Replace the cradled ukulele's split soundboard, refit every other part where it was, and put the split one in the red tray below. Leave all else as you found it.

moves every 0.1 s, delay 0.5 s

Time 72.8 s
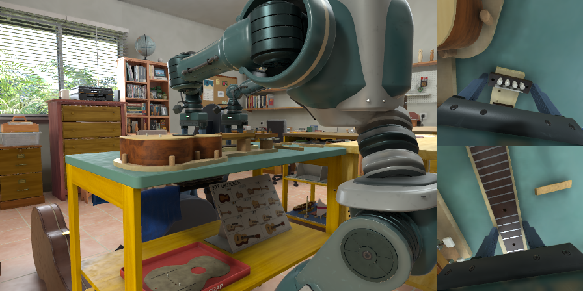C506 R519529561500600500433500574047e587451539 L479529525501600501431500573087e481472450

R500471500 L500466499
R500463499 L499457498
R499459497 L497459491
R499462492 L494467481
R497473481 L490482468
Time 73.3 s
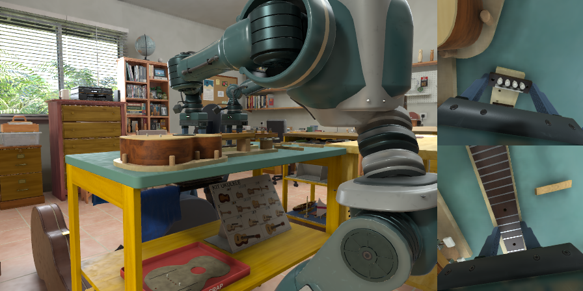C506 R519528561500600500433500574043e587451539 L479528525501600501431500573085e481472450

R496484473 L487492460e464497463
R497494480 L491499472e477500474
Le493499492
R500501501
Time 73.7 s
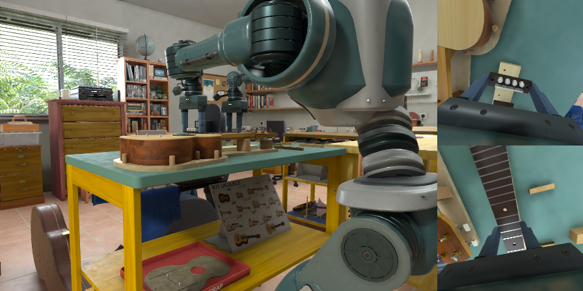C506 R519514561500600500433500575043e589444538 L479512523501600501431500573085e479464448

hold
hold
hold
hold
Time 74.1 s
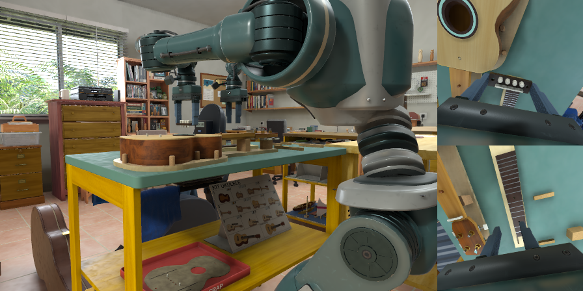C506 R518506552500600500433500574040e590439536 L474507511501600502431500573085e466463436

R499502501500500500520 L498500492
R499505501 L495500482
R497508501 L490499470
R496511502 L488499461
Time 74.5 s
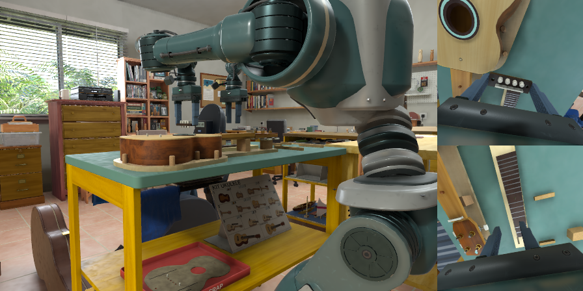C506 R518506552500600500433500575040e590439536 L475507510501600501431500573085e466463436

R495514503 L486500455
R495516503 L486501454
R494518503 L486500454e483502456
R494517503 L486500454e486499455
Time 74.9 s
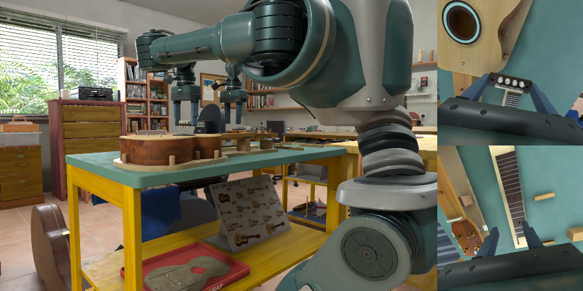C506 R517506552500600499433500575049e589439536 L474507508501600501432500573085e464463432

R495515503 L486499453499500499500
R496513503 L486499454
R496511503 L487500459
R497509502 L489500464
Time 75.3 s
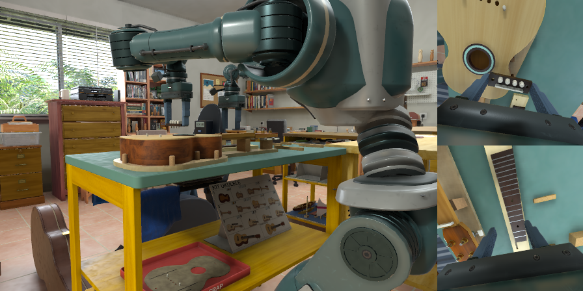C506 R515512553500600500433500575060e587442536 L468507488501600502431499573085e455465415

R498506501 L492500474
R499504501 L495500484
R499502501 L498500493
hold
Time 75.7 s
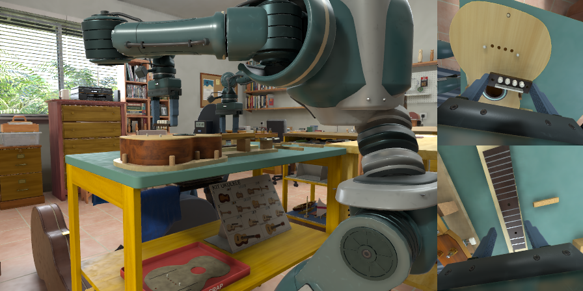C506 R513519555500600499433500574060e584446537 L462506468501600501431500573085e450466395

L500500500
hold
hold
R500507500
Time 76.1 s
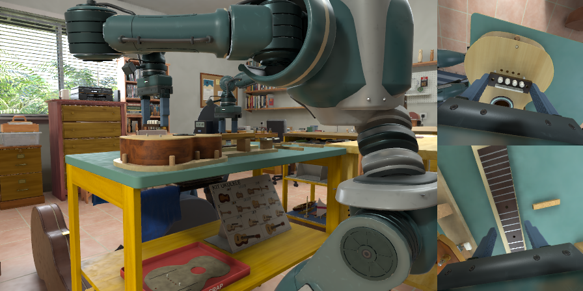C506 R512522555500600500433500575060e582448536 L459506457501600501432500573085e450466383

R500515501
R500517501
R500514500
R500508499
R500504500
hold
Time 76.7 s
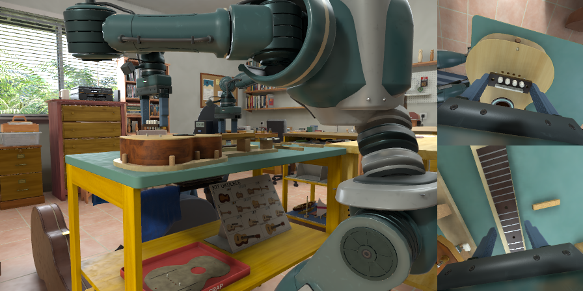C506 R512522555500600500433500574060e582449536 L459506456502600501432500573085e450466383

R500501500
R500500500500500500480
hold
hold
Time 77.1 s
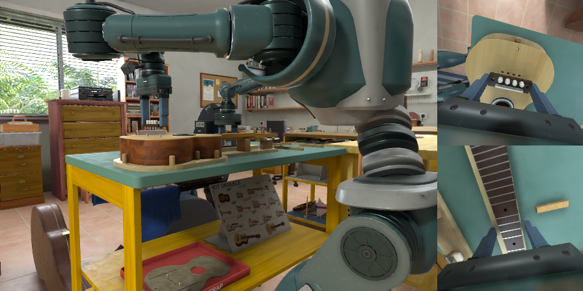C506 R512529556500600500433500574060e581452537 L459507456502600501431500573085e450466383

hold
hold
hold
hold
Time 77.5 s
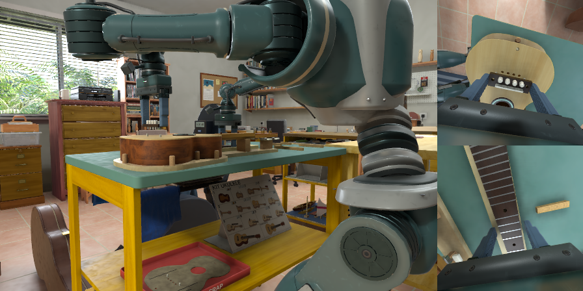C506 R512529556500600500433500574054e581452537 L459506456502600501431500573085e450466383

hold
R500491500
R500481500
R500469500
R500461498
R500458493
R501462485
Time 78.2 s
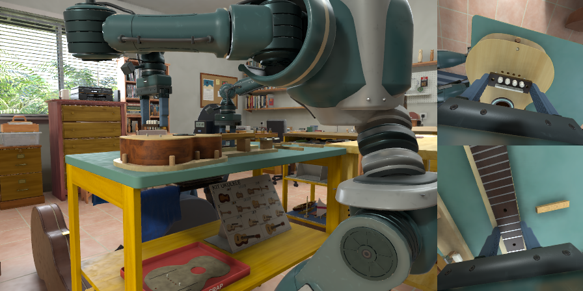C506 R512529556500600500433500574043e581452537 L459506456502600501432500573085e450466383

R500474470
R500487456
R499496449
R499499446e498484492
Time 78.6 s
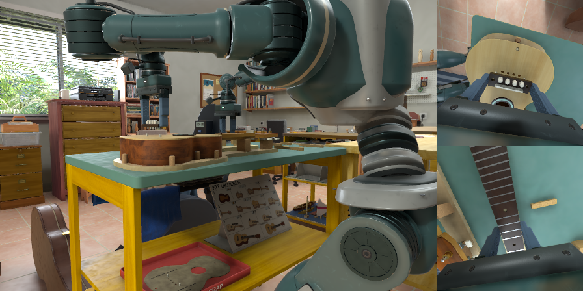C506 R512517555500600500433500574043e583446536 L459507456502600501432500573085e450466383

R500500445
R500501446
R500504449 L500499500
R500508456
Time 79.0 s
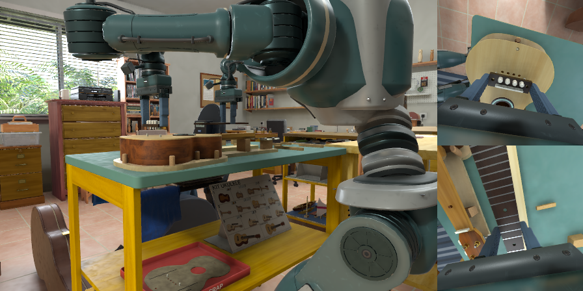C506 R512506543500600500433500575043e585438535 L459507456502600501431501573085e450466383

R500510468
R500508480
R500505491
hold
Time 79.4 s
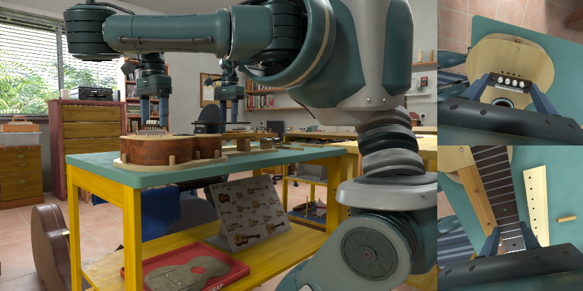C506 R512506520500600500433499575043e584432531 L459506456502600501431501573085e450466383

R500500500
hold
hold
hold
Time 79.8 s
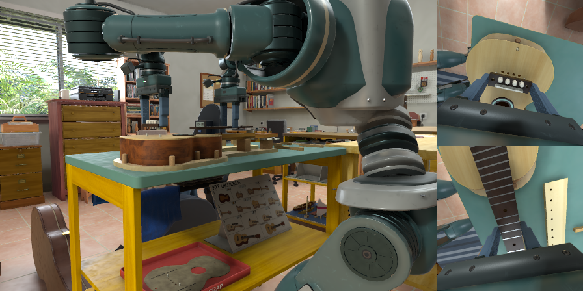C506 R512509506500600500433500575043e579431528 L459506456502600501432500573085e450466383

hold
R501503500 L500505500
R501506500500500500490 L500509500
R500506500 L500510500
R500504500 L500509499
R500505501 L500507499
R500506500 L500505500
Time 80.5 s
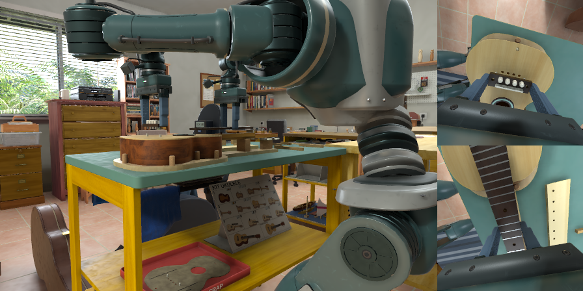C506 R512510505500600500433500575043e579431528 L459506456501600501431500573085e450466383

R500505500 L500504501
hold
L500502500
hold
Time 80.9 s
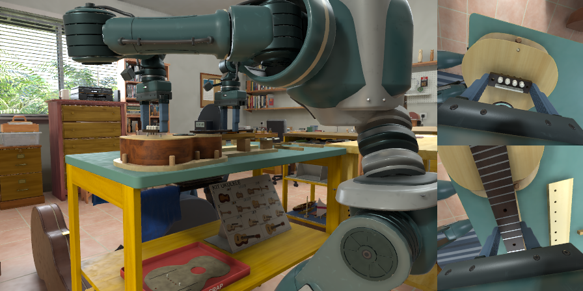C506 R512512505500600500433500574042e579432528 L458511456502600501431501573085e450468382

hold
hold
hold
R500507500 L499503500
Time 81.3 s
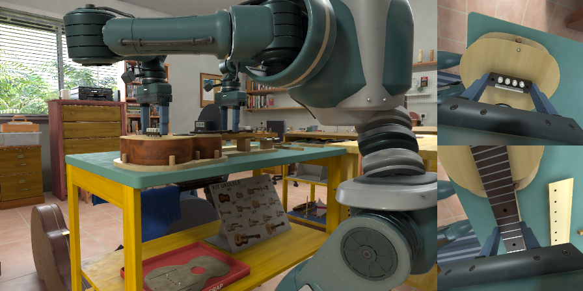C506 R512512505499600500433500575042e578432529 L459512456501600501431500573085e450468382

R500509500 L499505500
R500509500
hold
hold
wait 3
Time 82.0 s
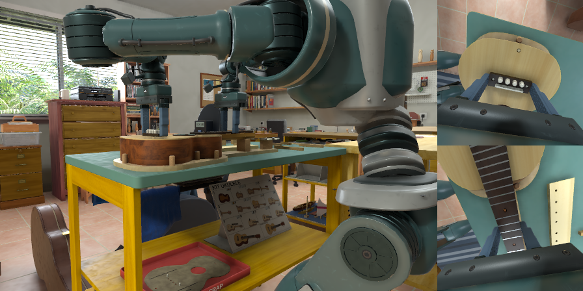C506 R512514505499600500433500575043e578432529 L458513456502600501431501573085e450469382

R500503500
R500500500
hold
R500500500500500499515 L500500500500501500512
hold
R500500499500500500500 L500500500500500500500
hold
R500499500 L500499500
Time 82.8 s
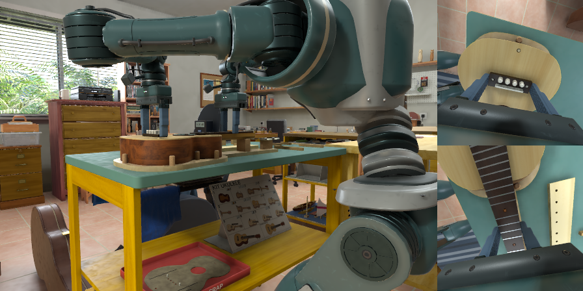C506 R512514505499600500433500575042e578432529 L458513456501600501431500573085e450469382

R500492501 L500492500
R500482501 L500482500
R502470499 L500470497e499486500
R504462497e505491497 L499462492e500482497
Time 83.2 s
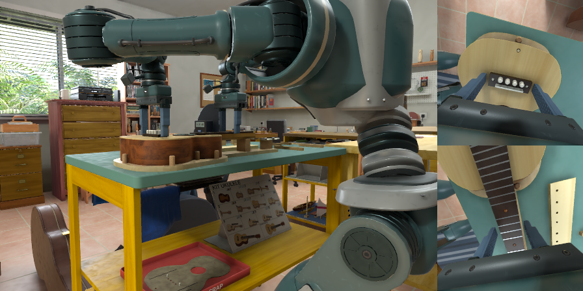C506 R512514505500600500433500574057e578432529 L458513456501600501432500573097e450469382

R506460494e512482494 L498461487
R507465493 L498467484
R506475493 L498476487
R504485496 L499485491e501492493
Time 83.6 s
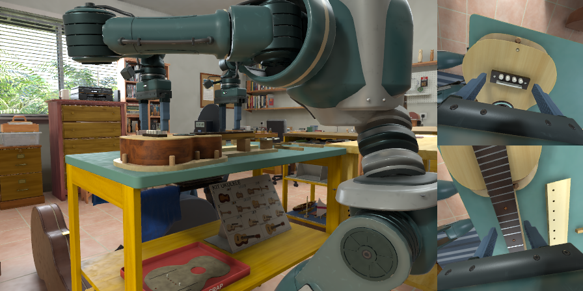C506 R512508505500600500433500575057e579431528 L458508456501600501432500573097e450468382

R502493498 Le501493496
L500499499
R500500500
hold
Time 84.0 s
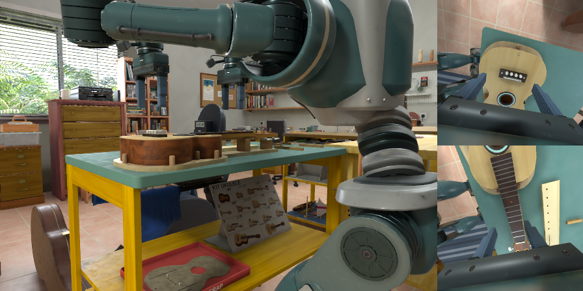C506 R515493503499600500433500574057e584424526 L458493450501600501432500573097e450461379

hold
hold
hold
hold
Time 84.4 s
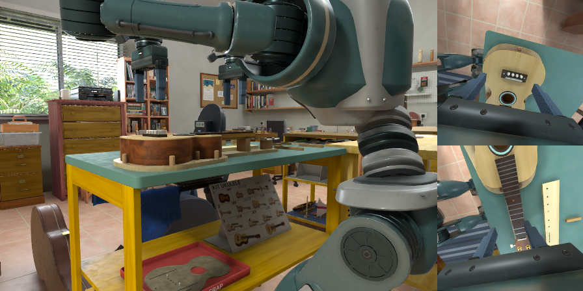C506 R516490502500600500433500574057e585422526 L458490449501600501432500573097e451459378

hold
hold
hold
hold
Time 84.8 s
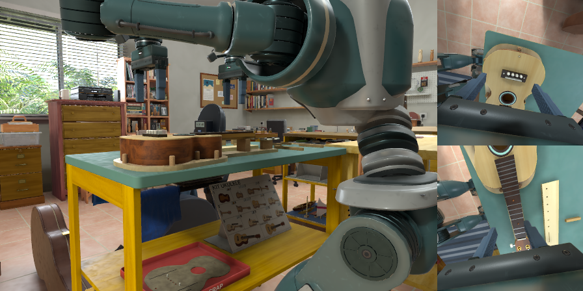C506 R515490502500600500433500574057e585422525 L458490449501600501432500573097e451459378

hold
hold
hold
hold
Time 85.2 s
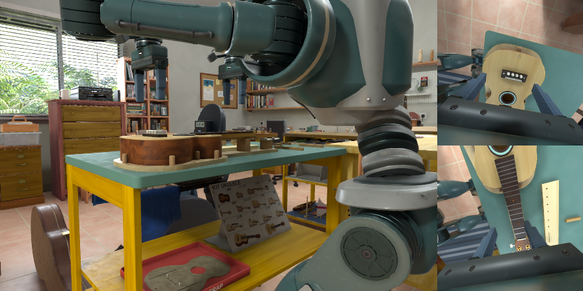C506 R515490502500600500433500575057e585422526 L458490449501600501432500573097e451459378

done
